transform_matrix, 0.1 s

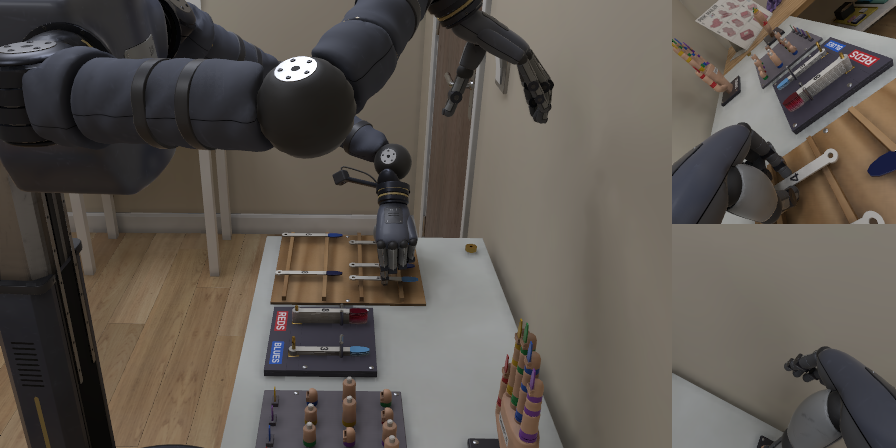R 608 -50 425, 0 0 -100, 100 0 0, 96, tips 15 -12 123, 21 106 124, 4 106 125, -13 107 122, -28 104 102. L 477 167 26, 0 -9 -100, -5 99 -9, 2, tips 15 -34 124, 16 -59 125, 6 -44 72, -10 -40 64, -22 -39 58. Camera 449 -951 699, -5 89 -45, 100 6 0
right matrix: 0.000 1.000 -0.001 0.608 1.000 0.000 0.000 -0.050 0.000 -0.001 -1.000 0.425; gripper: 0.096; thumb: 0.015 -0.012 0.123; index: 0.021 0.106 0.124; middle: 0.004 0.106 0.125; ring: -0.013 0.107 0.122; little: -0.028 0.104 0.102
left matrix: -0.999 -0.053 0.000 0.477 -0.053 0.995 -0.088 0.167 0.005 -0.088 -0.996 0.026; gripper: 0.002; thumb: 0.015 -0.034 0.124; index: 0.016 -0.059 0.125; middle: 0.006 -0.044 0.072; ring: -0.010 -0.040 0.064; little: -0.022 -0.039 0.058

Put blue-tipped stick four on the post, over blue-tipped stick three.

right matrix: 0.001 1.000 -0.001 0.608 1.000 -0.001 0.000 -0.050 0.000 -0.001 -1.000 0.425
left matrix: -0.999 -0.053 0.001 0.473 -0.053 0.995 -0.088 0.156 0.004 -0.088 -0.996 0.057; gripper: 0.000; thumb: 0.015 -0.036 0.123; index: 0.016 -0.058 0.125; middle: 0.006 -0.044 0.073; little: -0.021 -0.039 0.058
